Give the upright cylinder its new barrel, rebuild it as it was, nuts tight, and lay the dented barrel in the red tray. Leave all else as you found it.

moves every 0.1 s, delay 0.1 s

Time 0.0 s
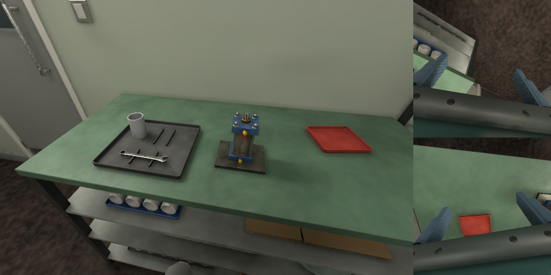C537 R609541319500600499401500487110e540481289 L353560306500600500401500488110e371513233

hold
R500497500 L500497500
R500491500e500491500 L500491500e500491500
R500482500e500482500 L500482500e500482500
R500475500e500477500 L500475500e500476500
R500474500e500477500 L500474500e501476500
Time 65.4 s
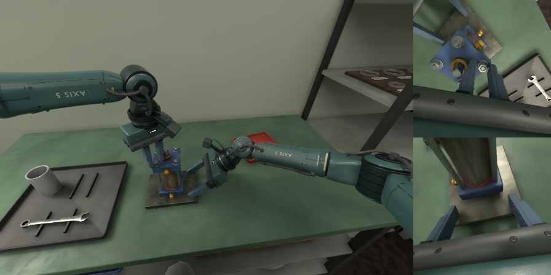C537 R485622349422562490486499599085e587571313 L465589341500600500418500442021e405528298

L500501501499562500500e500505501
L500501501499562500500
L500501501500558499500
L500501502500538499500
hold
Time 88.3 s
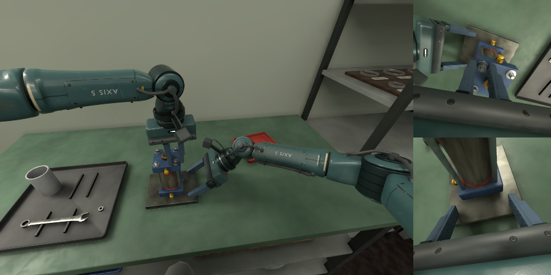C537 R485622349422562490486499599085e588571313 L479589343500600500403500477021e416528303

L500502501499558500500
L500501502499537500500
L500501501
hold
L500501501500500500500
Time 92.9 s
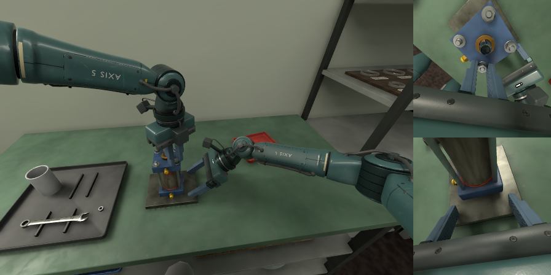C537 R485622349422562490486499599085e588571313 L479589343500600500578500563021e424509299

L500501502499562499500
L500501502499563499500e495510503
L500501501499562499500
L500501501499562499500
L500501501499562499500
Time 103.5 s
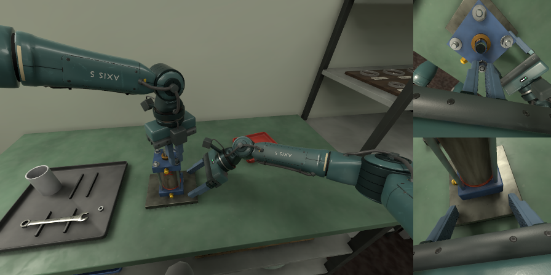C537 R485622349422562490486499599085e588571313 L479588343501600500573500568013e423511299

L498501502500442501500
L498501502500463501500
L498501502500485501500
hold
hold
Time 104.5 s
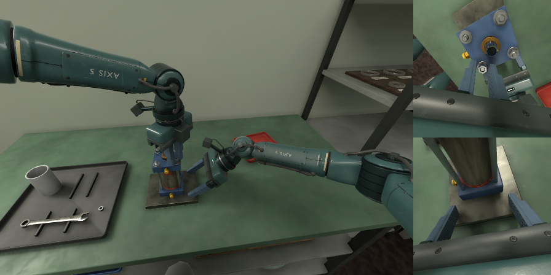C537 R485622349422562490486499599085e588571313 L479588343500600500563500578021e424509299

L500501501499561499500
L500501501499562499500
L500501501499562499500
L500501502499562500500
L500501501500562500500
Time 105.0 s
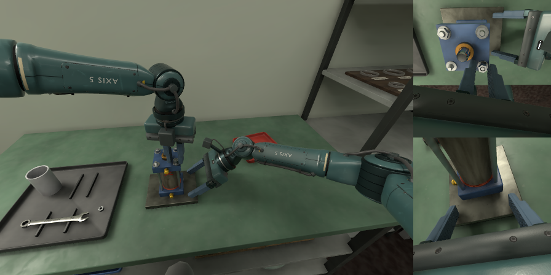C537 R485622349422562490486499599085e588571313 L479588343500600499598500478021e420516301

L500501501499563499500e496509502
L500501501499562499500
L500501502499562499500
L500501501499562500500
L500501501499562500500
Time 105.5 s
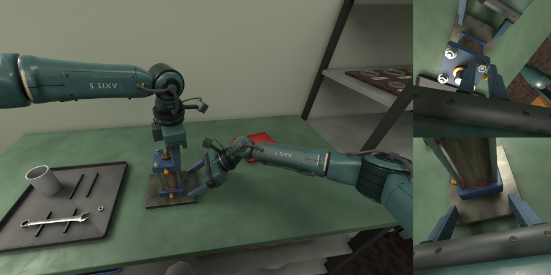C537 R485622349422562490486499599085e588571313 L479588343500600500523500403021e418521302

L500501501499563499500e499507502
L500501502499562499500
L500501502499562499500
L500501501499562499500
L500501501499562500500
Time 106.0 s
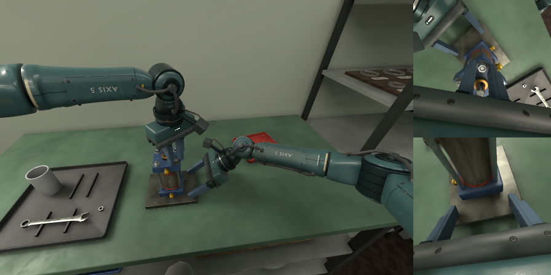C537 R485622349422562490486499599085e588571313 L479588343500600500422500437021e416526303

L500501501500563500500e500504501
L500501501500562499500
L500501502499562499500
L500501502499557500500
L500501502500537500500
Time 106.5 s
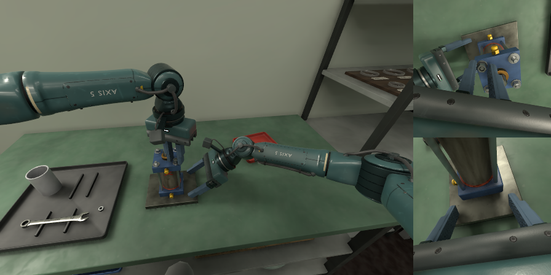C537 R485622349422562490486499599085e588571313 L479588343500600500410500543021e415530303

hold
hold
hold
L500501501499493500489
L500501501500484500500
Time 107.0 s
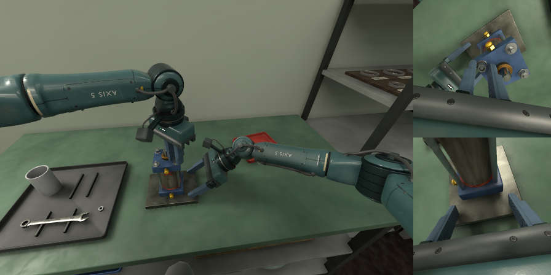C537 R485622349422562490486499599085e588571313 L479588343501600500421500561021e415531303

L500501501500465501500
L500501501500448501500e502492499
L500501501500440500500
L500501501501438500500
L500501501500439500500
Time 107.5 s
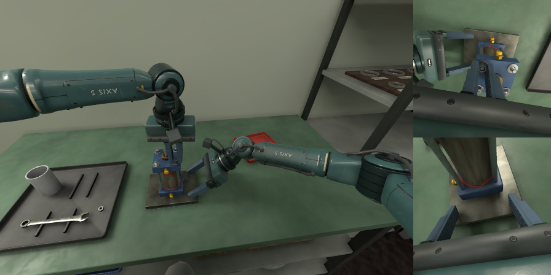C537 R485622349422562490486499599085e588571313 L479588343500600500401500487013e416528303

L500501501500438501500e502490498
L500501501500438501500
L500501501501437501500
L500501501501438500500
L500501501501439500500e502490498
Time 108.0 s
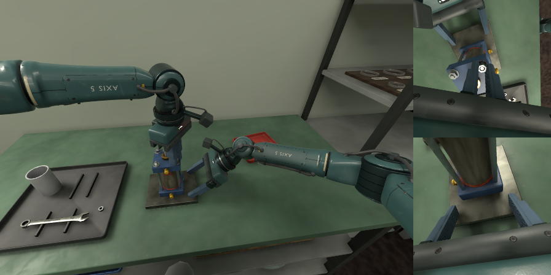C537 R485622349422562490486499599085e588571313 L479588343500600500469500405013e417524303

L500501501500438500500
L500501501500438500500
L499501502500438501500
L499501502500438501500e505488497
L499501502501438501500
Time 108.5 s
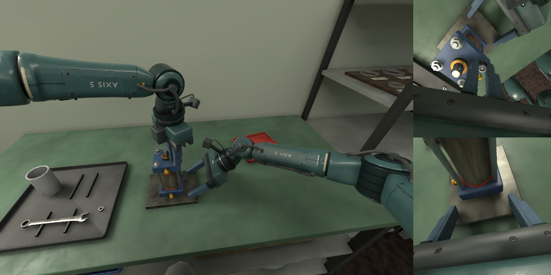C537 R485623349422562490486499599085e587571313 L479588343500600499572499431013e418520302

L499501502501438501500
L499501502501438501500
L499501502500438501500
L499501502500438501500e508486496
L499501502501438501500
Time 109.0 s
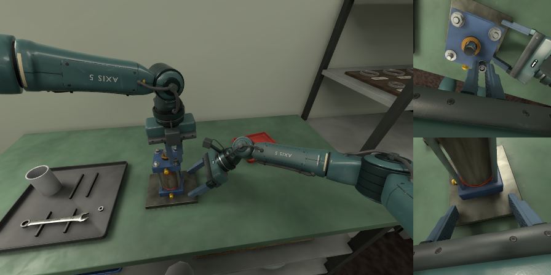C537 R485622349422562490486499599085e587571313 L479588343501600500597499525013e421514300

L499501502501437501500
L499501502500442501500
L499499502500463501500
L498498501500486501500
hold
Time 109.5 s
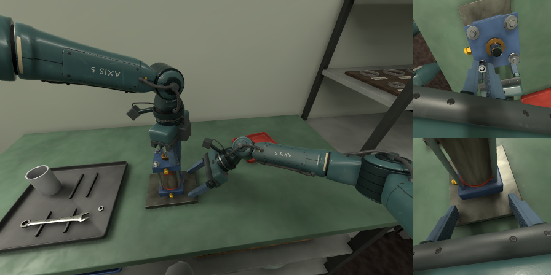C537 R485622349422562490486499599085e587571313 L479588343500600500532500595013e425508298

hold
L499491502
L498482502
L492475501500505500500
L483477500500512500500
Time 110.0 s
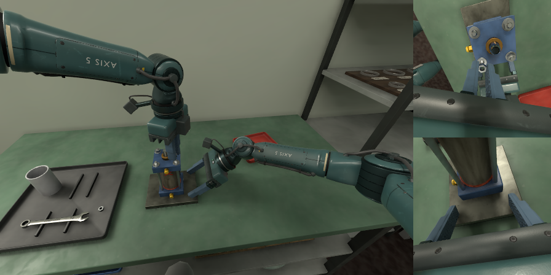C537 R485622349422562490486499599085e588571313 L478583343500600500532500595013e425506297

L466487499499523500500
L450497498499532500500
L438503498499540499500
L433506497499545499500e450514478
L433511497499547500500e454516476
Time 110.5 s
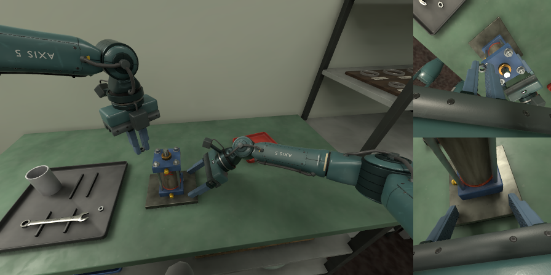C537 R485622349422562490486499599085e588571313 L455578342501600500576499566013e407507290

L434516497499549500500
L442527497499550500500
L449538498499552500500
L463551499499550500500
L474561500500548500500e488528498
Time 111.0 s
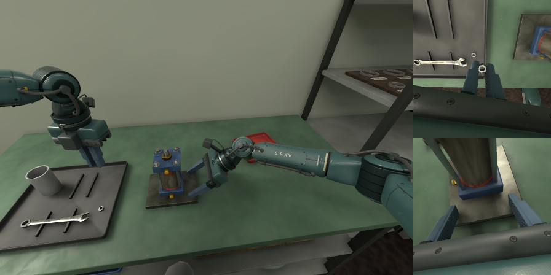C537 R485622349422562490486499599085e588571313 L424591339500600500598500482013e386519279

L486564500500542499500
L495560500500535499500
L499549501500524500500
L500535501500515500500
L501523501500508500500
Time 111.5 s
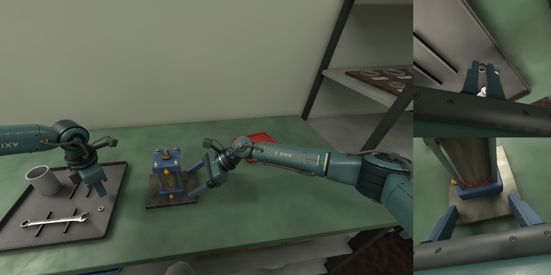C537 R485622349422562490486499599085e588571313 L419619339500600500572500430013e384534281

L500516501
L500509501500501500500
hold
hold
L500501501500500500515
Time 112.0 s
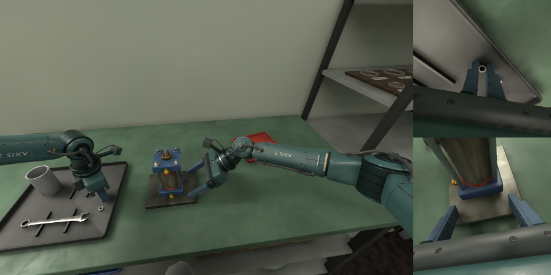C537 R485622349422562490486499599085e588571313 L419626339500600500566500425013e384537283

hold
L500501501
hold
L500499501
L500491501
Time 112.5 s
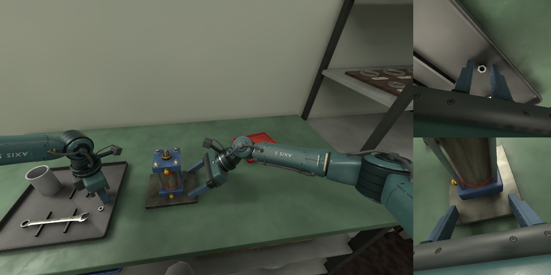C537 R485622349422562490486499599085e588571313 L419626339500600500566500425028e384537283

L500479502500502500500
L500462502500509500500e497480492
L500447502499517500500
L502436502499528500500
L506434504499537499500
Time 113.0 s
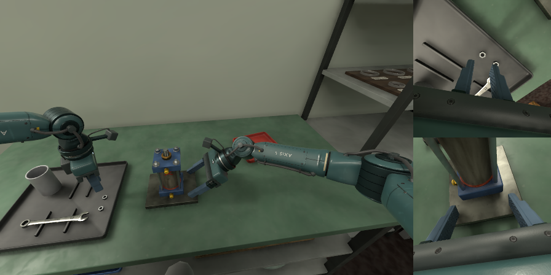C537 R485622349422562490486499599085e588571313 L419607339500600500552500414028e383530280

L514443507499544499500
L523454510499550500500
L529468511499552500500e518487516
L533479513499553500500e521490519
L536489514499553499500e523496522
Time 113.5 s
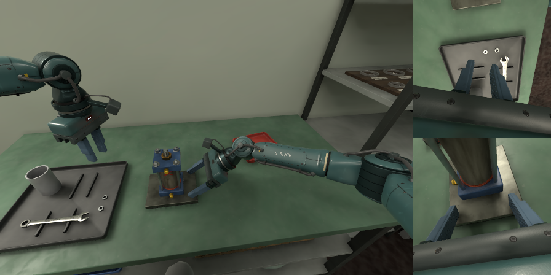C537 R485622349422562490486499599085e588571313 L430582343500600500469500405028e387521281

L538496514499553499500
L540500515499553499500
L541503516500553500500
L541506516500553500500
L540506515499552499500e531506521
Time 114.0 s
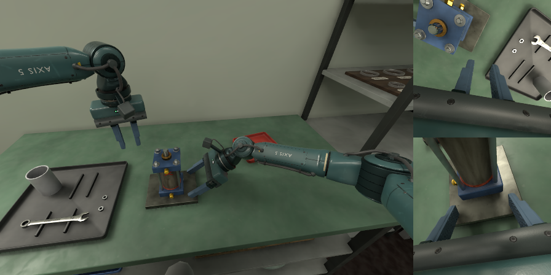C537 R485622349422562490486499599085e588571313 L450580350500600500405500470028e400522293

L534505513499544499500
L526504510500533499500
L514503506500518500500
hold
hold
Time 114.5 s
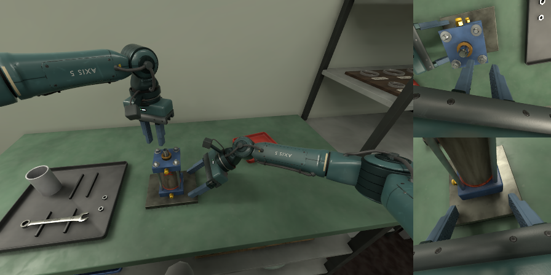C537 R485622349422562490486499599085e588571313 L464582354500600500404500529028e412525301

hold
hold
L499508502500502500493
L499516502500504500500
L499521502
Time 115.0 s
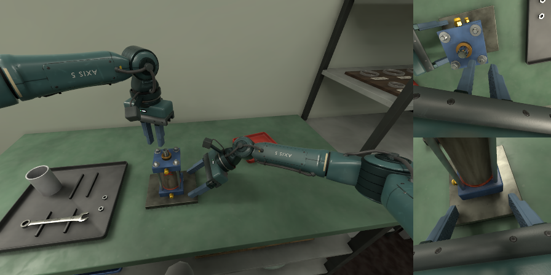C537 R485622349422562490486499599085e587571313 L463583355500600500405500530021e412525301

L500519501
L500512501500501499500
hold
L500501501500500500500
hold
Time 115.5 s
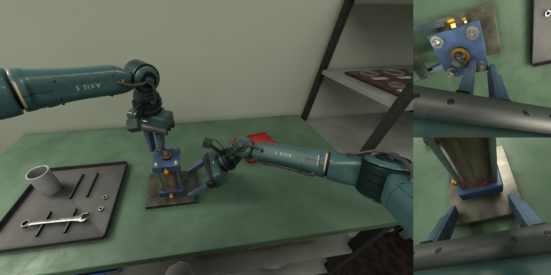C537 R485622349422562490486499599085e588571313 L463589355500600500405500532021e411529301

hold
L500501502500489500489
L500501502500476500500
L500501501500460500500
L500501501500446500500e502492499
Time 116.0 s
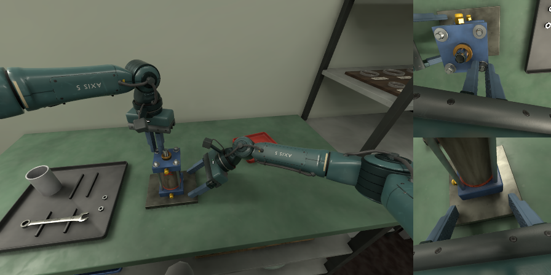C537 R485622349422562490486499599085e588571313 L463589355500600500400500510013e412528302

L500501501500439501500
L500501501500438501500
L500501501501438501500
L500501501501439500500e503491499
L500501501501438500500
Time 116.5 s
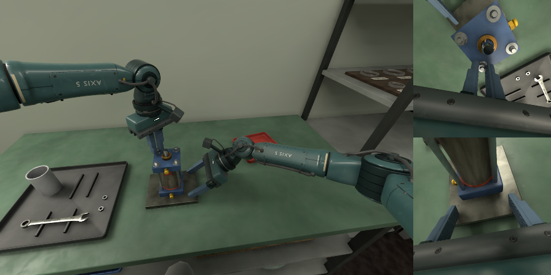C537 R485622349422562490486499599085e588571313 L463589355500600500436500423013e413525301

L500501501500438500500
L500501502500438501500
L500501502500437501500e506490499
L500501502501438501500
L500501502501438501500
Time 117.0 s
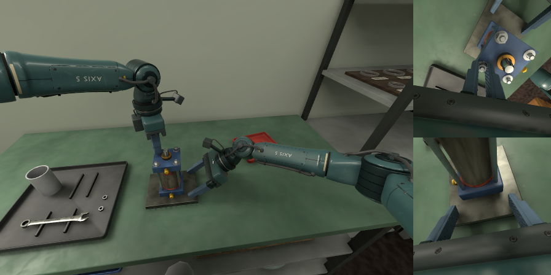C537 R485622349422562490486499599085e588571313 L463589354500600499551499414013e415520301

L500501502501437501500
L500501502501438501500e507488498
L499501502501437501500
L499501502501437501500
L499501502501437501500
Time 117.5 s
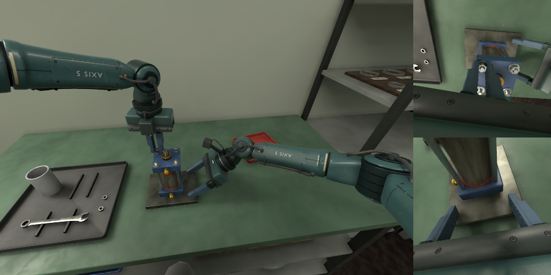C537 R485623349422562490486499599085e587571313 L463589354500600500600500510013e418515300

L499501502501438501500e504495499
L499501502500438501500e502499500
L499501502500438501500e501500500
L499501502500437501500e500500500
L498501502501443501500e499500500
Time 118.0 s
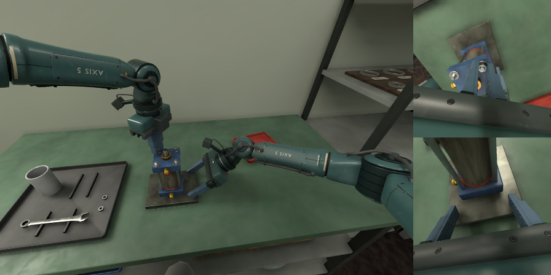C537 R485622349422562490486499599085e588571313 L464589354500600500534500594013e419512299

L498501502500463501500
L498501502500486501500
hold
L498501502500500500500
L498501502500503500510
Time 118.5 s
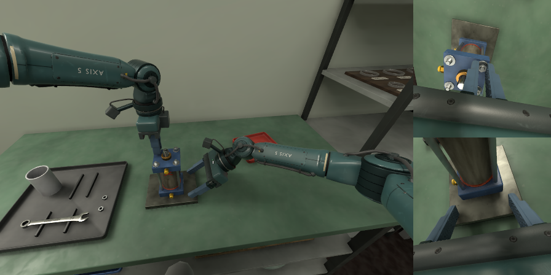C537 R485622349422562490486499599085e587571313 L464589355500600500491500600013e419512299

L498501502500517500508
L500501501499533500500
L500501501499548500500
L501501501499557499500
L500502501499561499500
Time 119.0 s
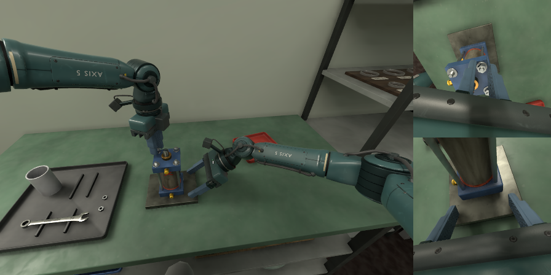C537 R485622349422562490486499599085e587571313 L463589355500600500542500591021e418515299

L500502501500562499500
L500501501500562499500
L500501501499561500500
L500501502499562500500e498507501
L500501502499562499500
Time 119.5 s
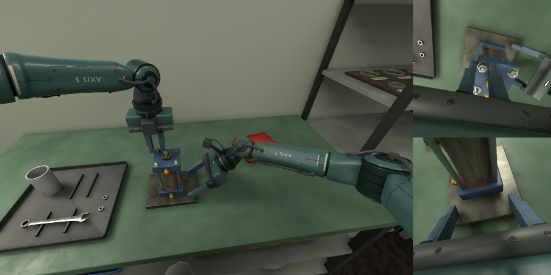C537 R485622349422562490486499599085e588571313 L463589355500600500600500501021e414521300

L500501501499562499500
L500501501499561499500
L500501501500562499500
L500501502500562499500e498505501
L500501501499563500500
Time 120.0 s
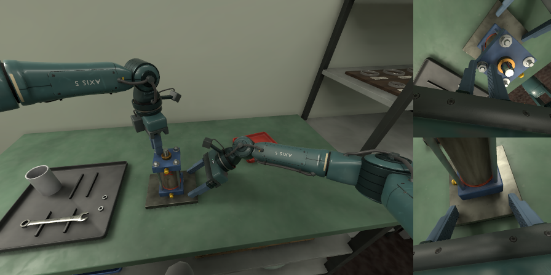C537 R485622349422562490486499599085e588571313 L463589355501600500545500411021e412525301

L500501502499562500500
L500501501499562499500
L499502501499562499500
L500501501500562500500
L501501501499562500500e500502500
